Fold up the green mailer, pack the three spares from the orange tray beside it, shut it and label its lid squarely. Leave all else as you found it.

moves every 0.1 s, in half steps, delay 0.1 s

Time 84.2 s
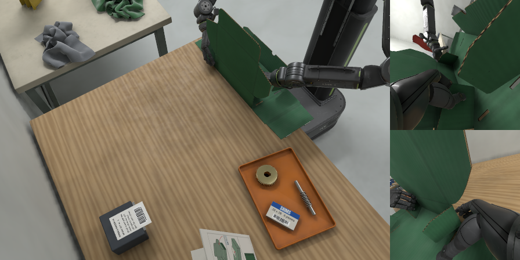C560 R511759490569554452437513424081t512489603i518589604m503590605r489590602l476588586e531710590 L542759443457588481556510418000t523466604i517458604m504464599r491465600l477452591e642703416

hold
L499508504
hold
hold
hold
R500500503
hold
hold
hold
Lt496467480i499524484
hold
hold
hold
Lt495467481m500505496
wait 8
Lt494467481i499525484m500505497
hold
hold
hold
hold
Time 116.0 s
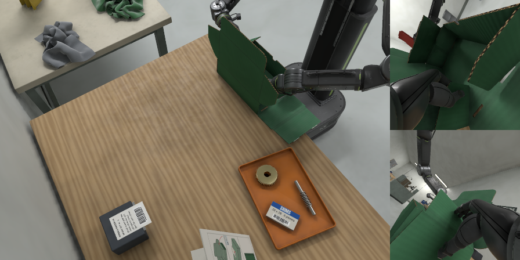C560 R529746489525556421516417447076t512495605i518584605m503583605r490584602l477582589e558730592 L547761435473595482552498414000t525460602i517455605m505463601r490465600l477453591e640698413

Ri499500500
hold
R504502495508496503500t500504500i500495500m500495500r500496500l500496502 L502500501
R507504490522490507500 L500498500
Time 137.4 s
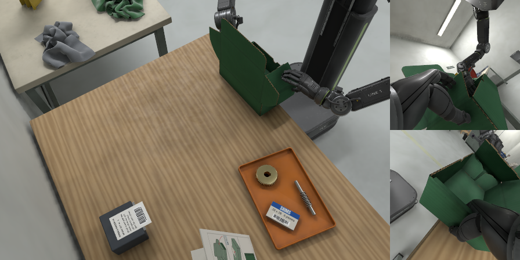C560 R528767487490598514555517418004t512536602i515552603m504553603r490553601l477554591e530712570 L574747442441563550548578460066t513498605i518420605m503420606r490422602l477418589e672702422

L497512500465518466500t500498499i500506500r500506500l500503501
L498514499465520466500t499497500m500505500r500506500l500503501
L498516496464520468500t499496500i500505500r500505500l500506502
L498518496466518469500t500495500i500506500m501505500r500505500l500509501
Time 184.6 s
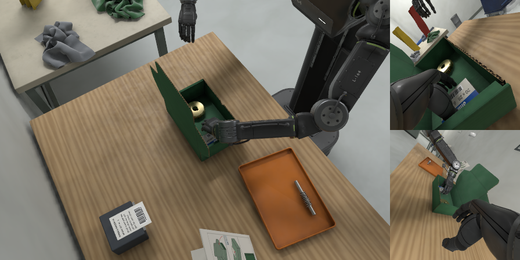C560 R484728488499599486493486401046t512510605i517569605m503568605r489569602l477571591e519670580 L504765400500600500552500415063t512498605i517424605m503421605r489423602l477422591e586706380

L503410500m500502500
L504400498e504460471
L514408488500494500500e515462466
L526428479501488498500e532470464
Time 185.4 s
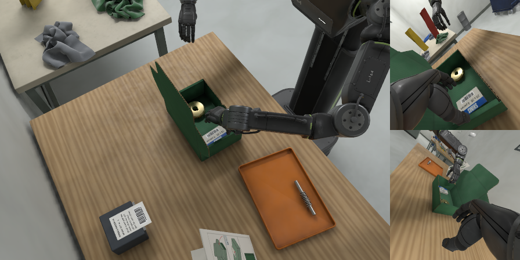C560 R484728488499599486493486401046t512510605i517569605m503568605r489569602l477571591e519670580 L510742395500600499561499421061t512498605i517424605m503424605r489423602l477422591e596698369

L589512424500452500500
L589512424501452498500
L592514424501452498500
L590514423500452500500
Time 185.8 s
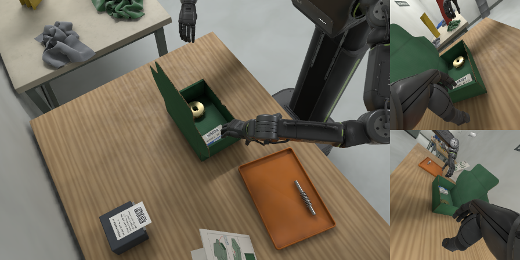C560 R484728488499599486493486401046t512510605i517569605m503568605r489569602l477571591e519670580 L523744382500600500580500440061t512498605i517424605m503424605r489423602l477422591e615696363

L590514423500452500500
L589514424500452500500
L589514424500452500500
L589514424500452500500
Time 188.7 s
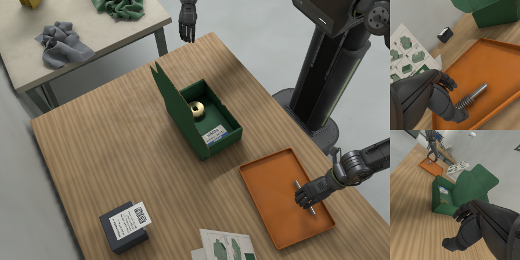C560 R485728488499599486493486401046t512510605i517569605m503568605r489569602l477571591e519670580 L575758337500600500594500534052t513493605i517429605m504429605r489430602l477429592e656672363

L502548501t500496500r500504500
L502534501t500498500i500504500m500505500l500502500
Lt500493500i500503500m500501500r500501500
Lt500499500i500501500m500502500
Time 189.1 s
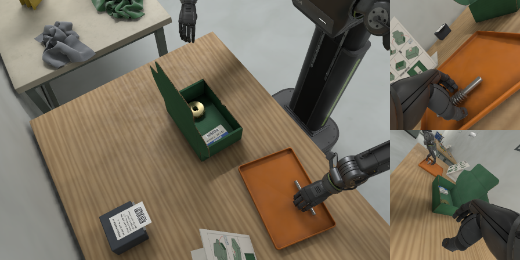C560 R485728488499599486493486401046t512510605i517569605m503568605r489569602l477571591e519670580 L575767337500600500594500534042t513488605i517434605m504433605r489434602l477432592e654678363

Lt500495500i500503500m500502500
Lt501490498i500505499m500504499
Lt501489498i500505499
Lt501483496i500509498m500506499r500508500l500508500
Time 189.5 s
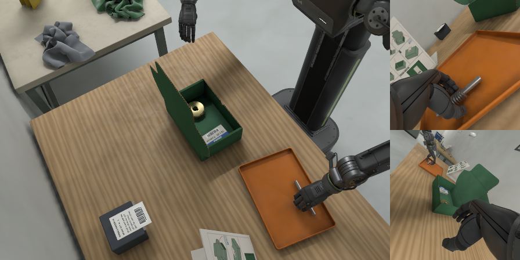C560 R485728488499599486493486401046t512510605i517569605m503568605r489569602l477571591e519670580 L575767338500600500594500534033t513482604i517438605m504436605r489434602l477432592e654679363

L502498501t502478494i500513498m500508499r500509500l500509500
L502496501t502479493i500514497m500508499r500508500
Lt502483494i500514497m500507499r500506500l500505500
Lt502483493i500516495m500508498r501504499l500505500
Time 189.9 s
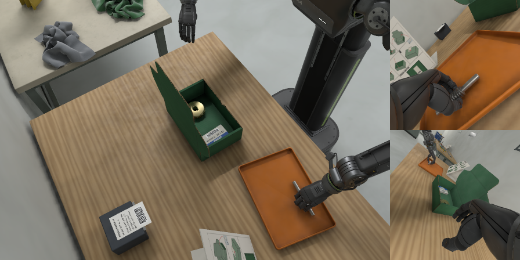C560 R484728488499599486493486401046t512510605i517569605m503568605r489569602l477571591e519670580 L575767337500600500594500534015t514470602i517443604m504442604r489442602l477441592e654679363

Lt501482492i499516495r501504499l500505500
Lt501479491i499517495m500508498l500504500
hold
hold
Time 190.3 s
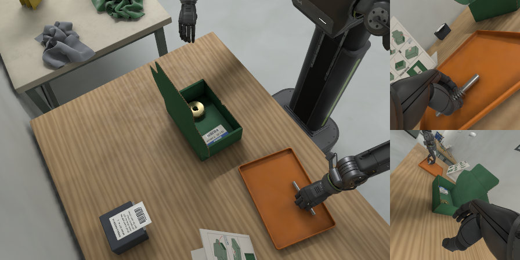C560 R485728488499599486493486401046t512510605i517569605m503568605r489569602l477571591e519670580 L575767337500600500594500534014t514471603i517444605m503445605r490444602l477447592e654679363

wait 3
L502490501
L502476501
L502458501
L500442503
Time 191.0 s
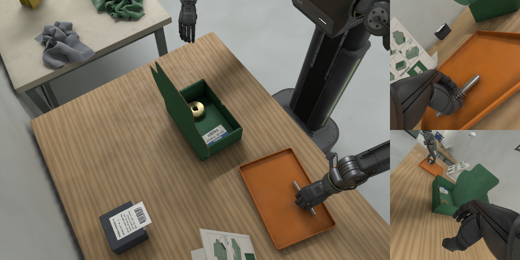C560 R485728488499599486493486401046t512510605i517569605m503568605r489569602l477571591e519670580 L575766337500600500594500534014t514471603i517445605m503445605r490444602l477447592e654678363

L500428503
L500418503
L500428503
L500452503
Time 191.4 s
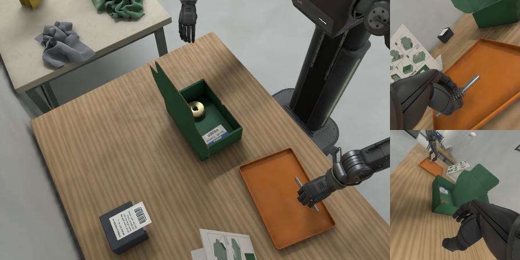C560 R485728488499599486493486401046t512510605i517569605m503568605r489569602l477571591e519670580 L575756337500600500594500534014t514471603i517445605m503445605r490444602l477447592e657671363

hold
hold
hold
Lt501477489m501506498r499501500
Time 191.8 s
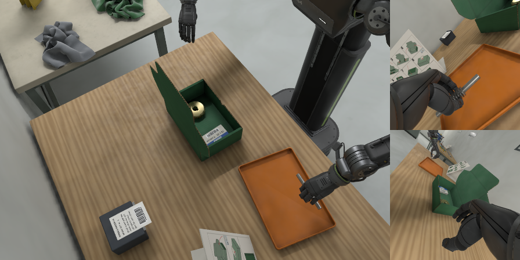C560 R485728488499599486493486401046t512510605i517569605m503568605r489569602l477571591e519670580 L575750337500600500594500534014t514471603i517445605m503445605r490444602l477447592e658667363

L499496504
L483494522500510500500
L462492544499520502500
L440490567499532502500
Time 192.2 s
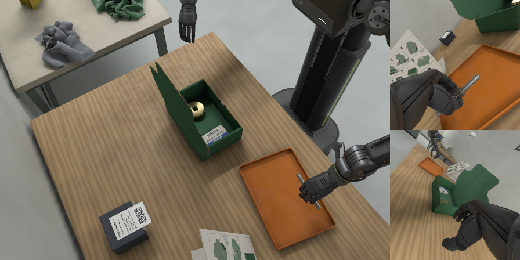C560 R485728488499599486493486401046t512510605i517569605m503568605r489569602l477571591e519670580 L574750338500600500594500533014t514471603i517444605m504444605r489444602l477447592e658667363

L423486582499540504500
L416482589499546504500e462552491
L410480593501548506500e453552490
L410478593501548506500
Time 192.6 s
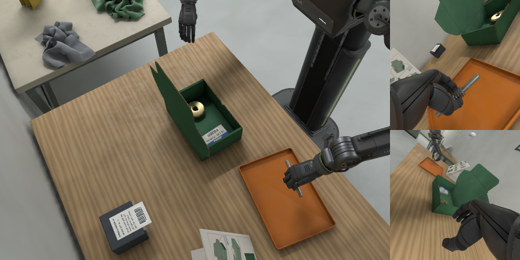C560 R484728488499599486493486401046t512510605i517569605m503568605r489569602l477571591e519670580 L563748350498600500599502513014t514471603i517444605m504444605r489444602l477447592e654674362

L409476592502548507500t500478490i500517494r501502500
L408470589502548507500
L410468587504548505500
L408464586505546506500
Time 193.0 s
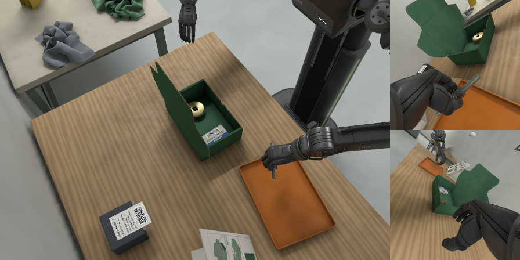C560 R484728488499599486493486401046t512510605i517569605m503568605r489569602l477571591e519670580 L548745364496600501599505486014t513471603i518445605m504444605r489443603l477447592e644683360

L408464586505546506500t501478490m500507497r500504499
L408464586506548505500
L407468588505548504500
L407476590502548501500
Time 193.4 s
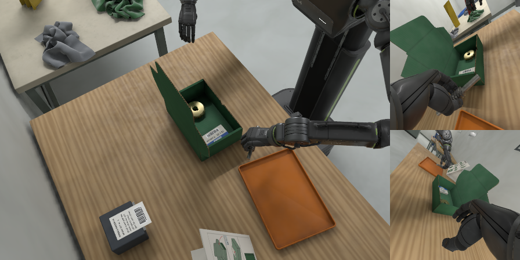C560 R484728488499599486493486401046t512510605i517569605m503568605r489569602l477571591e519670580 L532740378494600505592508461014t513471603i518445605m504444605r489444603l477447592e629691361

L408484593499546502500
L408494596496546499500
L410502597493546500500
L410510600490546497500
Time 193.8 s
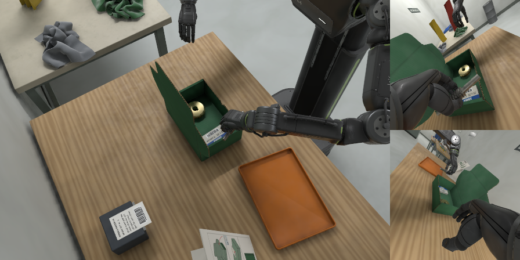C560 R484728488499599486493486401046t512510605i517569605m503568605r489569602l477571591e519670580 L517737392496600507578508438014t513471603i518445605m504444605r489444603l477447592e609697364

L414516598490546497500e366500562
L423518590490540497500
L438514576491534498500
L460508550493522500500
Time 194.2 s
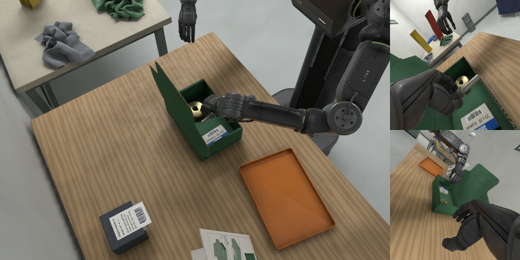C560 R484728488499599486493486401046t512510605i517569605m503568605r489569602l477571591e519670580 L502740408499600503560503420014t513471603i518445605m504444605r489444603l477447592e587698374

hold
hold
L502498501
hold
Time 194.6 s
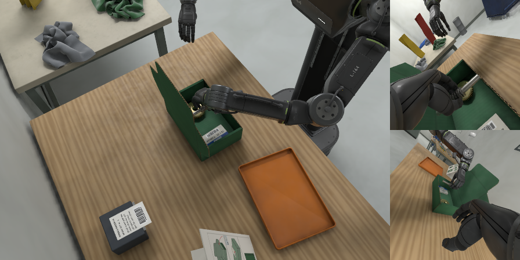C560 R484728488499599486493486401046t512510605i517569605m503568605r489569602l477571591e519670580 L497741414500600500552500415014t513471603i518445605m504444605r489444603l477447592e580698379

hold
L492528494
L484558488
L484590488t502478490
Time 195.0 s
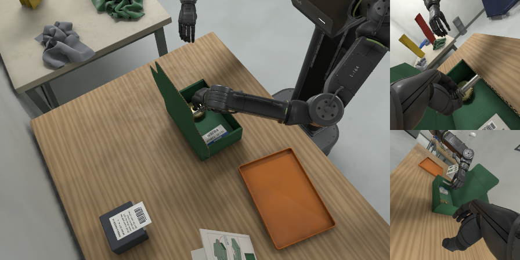C560 R484728488499599486493486401046t512510605i517569605m503568605r489569602l477571591e519670580 L496742414500600500552500414014t513471603i518445605m504444605r489444603l477447592e579698379

L490602490500500500500
L496594495
L501576498
L504556498
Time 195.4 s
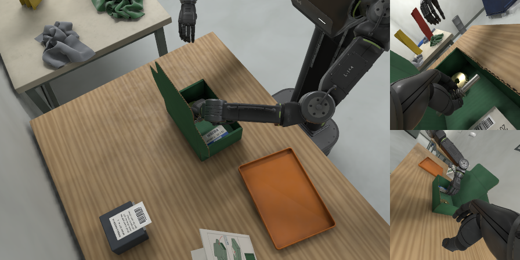C560 R484728488499599486493486401046t512510605i517569605m503568605r489569602l477571591e519670580 L494757412500600500552500414014t514471603i518445605m504444605r489444603l477447592e576703385

L504540498
L503532500
L503526500
L503518500
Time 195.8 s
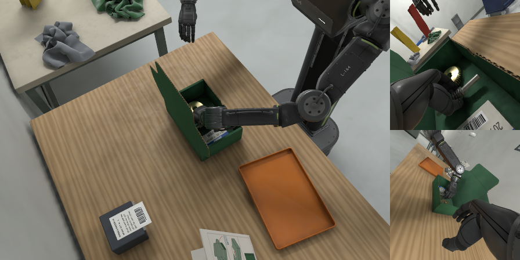C560 R484728488499599486493486401046t512510605i517569605m503568605r489569602l477571591e519670580 L494765412500600500552500414014t514471603i518445605m504444605r489444603l477447592e576706389

hold
hold
hold
hold
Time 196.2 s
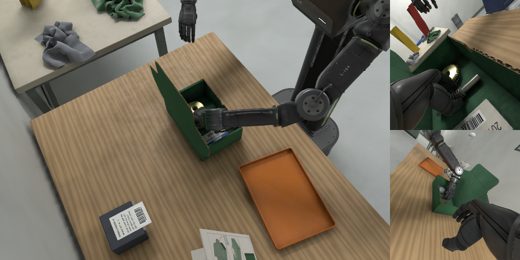C560 R484728488499599486493486401046t512510605i517569605m503568605r489569602l477571591e519670580 L494767412500600500552500415014t514471603i518445605m504445605r489444603l477447592e575706390

L503498500500500500500
hold
hold
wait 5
R494500501491504496500 Lt501484494i499512496m500505499r500502500
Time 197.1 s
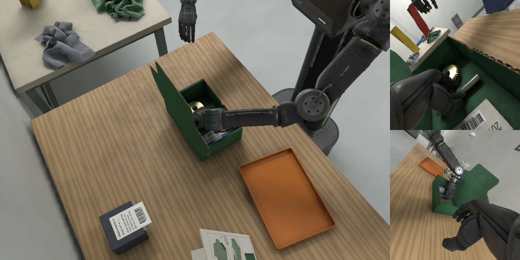C560 R484728488499599486493486401046t512510605i517569605m503568605r489569602l477571591e519670580 L494767412500600500552500415014t514471603i518445605m504445605r489444603l477447592e575706390

R488504503480510493500 Lt500495499i500504499m500501500r500501500
R479506504471516488500 Lt500501500i500499500m500499500r500499500l500499500
R474508505465518486500 Lt500501500i500498500m500498500r500498500l500498500
R468508506461520486500 Lt500501500i500498500m500498500r500497500l500497500
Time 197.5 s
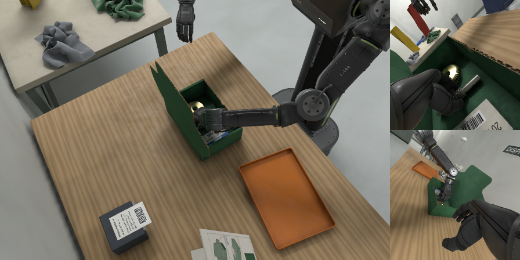C560 R482729488503597476487476404046t512510605i517569605m503568605r489569602l477571591e520670581 L494767412500600500552500415017t514473603i518444605m504444605r489443603l477447592e575706390

R467510508461522486500 L503496500t500501500i500498500m500497500r500497500l500497500
R467510508461524486500 L503480500t500508500i500494500m500492500r500494499l500492500
R469510504462526484500 L502460501t499514501i500489500m500486500r500490499l500487500
R472510501464528485500 L502438501t499513501m500483500l500487500
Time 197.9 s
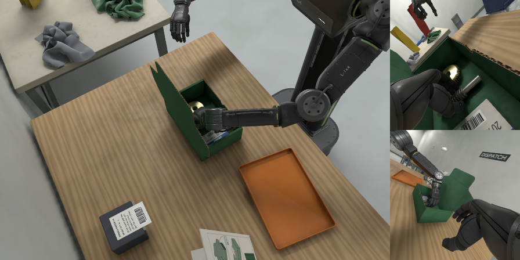C560 R477730488507589454474458413046t512510605i517569605m503568605r489569602l477571591e521671581 L494766412500600500552500415026t514478604i518439605m504440605r489438602l477440592e576706389

R474508495466532485500 L503424500m500487500
R477508490469536484500 L504410498t500504500m500499500
R484506485474540485500 L505402496502498501500t500502500m500505500
R490502477481544486500 L510410490505490506500
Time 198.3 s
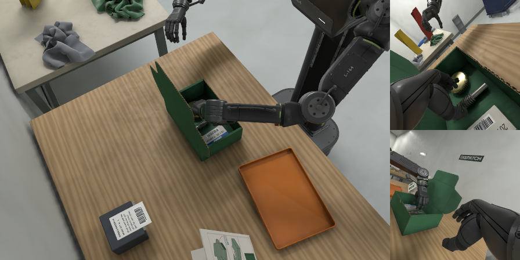C560 R472731487505578437455446429046t512510605i517569605m503568605r489569602l477571591e521675581 L494754412500600500552500415047t513489604i518431605m504427605r489431602l477429592e577703385

R496500472489546484500 L516430482512482511500
R504500465498544483500 L523452472517474518500
R509498462503544482500 L528470466520468523500
R506494459506544482500e573654470 L532484464522464524500i499500500e586524462
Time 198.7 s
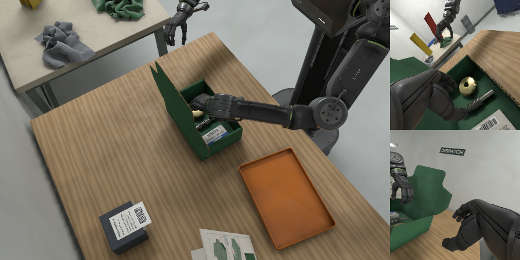C560 R470731481495574433435447446046t512510605i517569605m503568605r489569602l477571591e524683581 L496743409493600505560509421046t513490605i518431605m504431605r489431602l477429592e583701379

R497490458508544479500e565662444 L532492464524462525500
R478484449506540475500 L532496464524462525500
R462480434503532470500 L532500461524462525500
R438474419499518464500 L530500457522462524500
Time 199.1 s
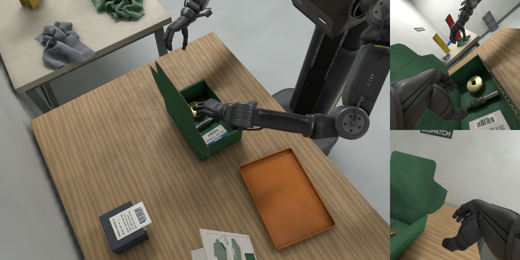C560 R469730474490578438418458461046t512510605i517569605m503568605r489569602l477571591e534706575 L500741404476596514573527437046t513490605i517431605m504431605r489431602l477429592e597706373

R418470409496506459500 L528500456523460522500
R404466408491494458500 L529500454523458520500
R400464410488488459500 L529500452522458517500
R407466420488486463500 L528498449522458514500
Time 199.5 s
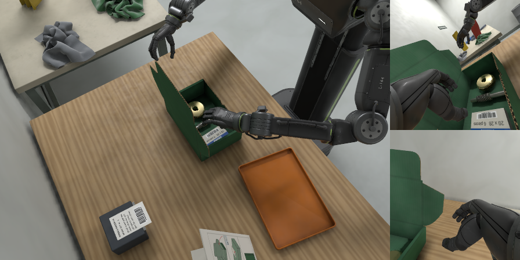C560 R456727460506577436409478465046t512510605i517569605m503568605r489569602l477571591e522712558 L504740397461590519580543459046t513490605i517431605m504431605r489431602l477429592e611709372

R420468433487486470500 L528496446523456512500
R446476455 L526496442524456508500
R472484477494496491500 L526494442525456506500
L524494438526456502500
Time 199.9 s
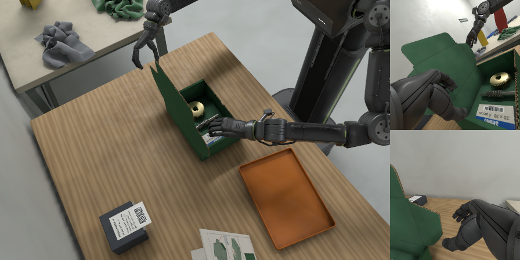C560 R445723450522571433409490459046t512510605i517569605m503568605r489569602l477571591e509708541 L507740389452586520584551482046t513490605i517431605m504431605r489431602l477429592e621711372

L522492437526456499500
R500498500 L520492433526456495500
L518490429526456492500
L516488429527458490500
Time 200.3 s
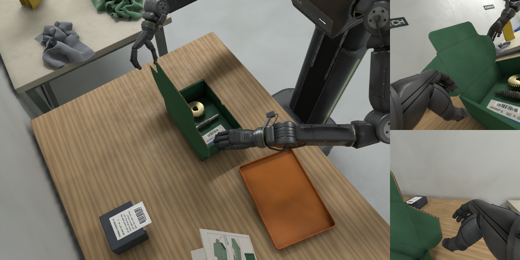C560 R444722449524570433409491459046t512510605i517569605m503568605r489569602l477571591e508707539 L511739377447583520585551514046t513490605i517431605m504431605r489431602l477429592e628714374

L510484430530460490500
L504480431533462490500
L496474435536466489500
L486466439538472489500
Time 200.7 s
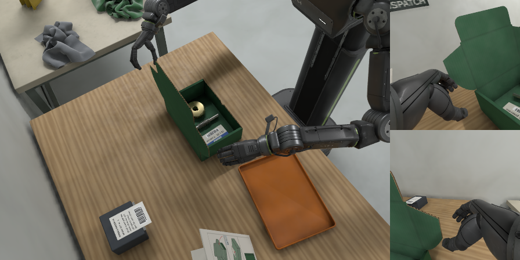C560 R444722448523570433409491459046t512510605i517569605m503568605r489569602l477571591e508707539 L512736367447582522582543538046t513490605i517431605m504431605r489431602l477429592e628717377

L474460445543480490500
L460452453546488489500
L452446461547496490500
L450446470543500492500
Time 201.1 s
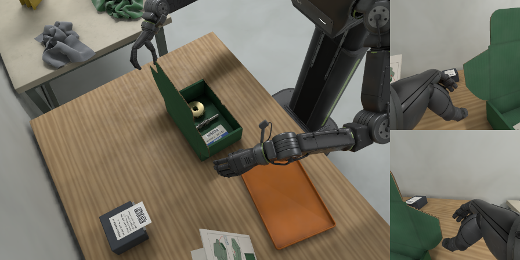C560 R444722448523570433409491459046t512510605i517569605m503568605r489569602l477571591e508707539 L509731358449579534578527556046t513490605i517431605m504431605r489431602l477429592e621715375

L457452478536502495500
L471468488525502496500
L486482495
hold
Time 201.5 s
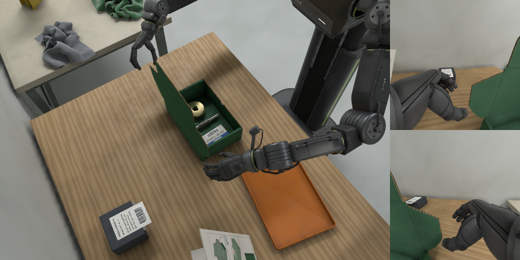C560 R444722448523570433409491459046t512510605i517569605m503568605r489569602l477571591e508707539 L501723354452571552579510560046t513490605i517431605m504431605r489431602l477429592e610711373

hold
hold
R502498501 L502498501
R502488501e500492493 L502488501e497488500
R502472501e500476493 L502472501e497472500
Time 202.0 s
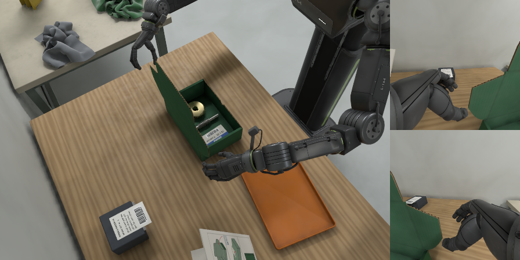C560 R444722449523570433409491459046t512510605i517569605m503568605r489569602l477571591e508707539 L500722354452570553579509560046t513490605i517431605m504431605r489431602l477429592e608710373

R502452501e499458494 L502452501e496456499
R503442502e498448496 L502442501e496448499
R503440502e498446496 L503440502e496446499
R502450501e501448496 L502450501e496448502
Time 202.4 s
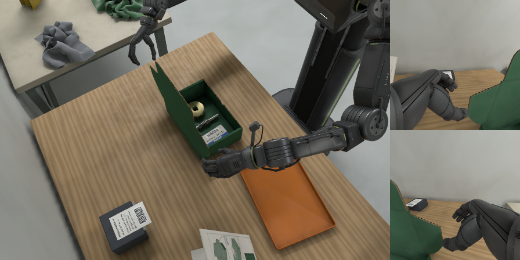C560 R444715449523570433409491459046t512510605i517569605m503568605r489569602l477571591e508702539 L500715354452570553579509560046t513490605i517431605m504431605r489431602l477429592e608704372

R502468501e501464496 L502468501e496464502
hold
hold
hold
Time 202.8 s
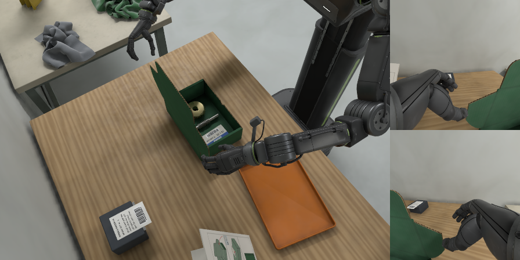C560 R444710449523570433409491459046t512510605i517569605m503568605r489569602l477571591e508696539 L500710354452570553579509560046t513490605i517431605m504431605r489431602l477429592e608698373

hold
R510510490t500505500i500495500m500495500r500495500l500494500 L498510513t500495500i500505500m500505500r500505500l500503500
R518524479 L492524524
R525536466i501495500m500495500r500495500l500494500 L485538536t500495500i500505500m500505500r500505500l500503500
R528542463500502503500t500504500i501495500m500495500r500495500l500494500 L483542540t500496500i500505500m500504500r500505500l500503500
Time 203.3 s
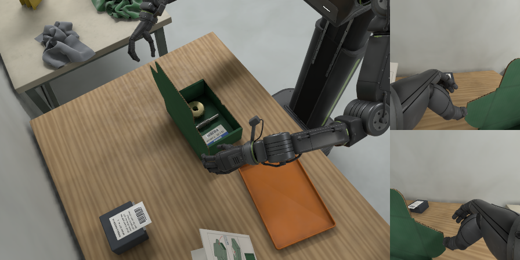C560 R445712447523570433409491459039t512513605i517565605m503565605r489566602l477566591e509696538 L500712355452570553579509560039t513487605i517435605m504435605r489435602l477432592e608699373

R528542463t500504500i500495500m500495500r500495500l500494500 L482542541499498502500t500496500i500505500m500504500r500505500l500503500
R526538469t500504500i500495500m500495500r500495500l500494500 L484538538t500496500i500505500m500504500r500505500l500503500
R518526479t500505500i500494500m500495500r500495500l500495500 L491526528t500496500i500505500m500504500r500505500l500503500
Rt500505500i500494500m500495500r500495500l500495500 Lt500496500i500505500m500504500r500505500l500503500
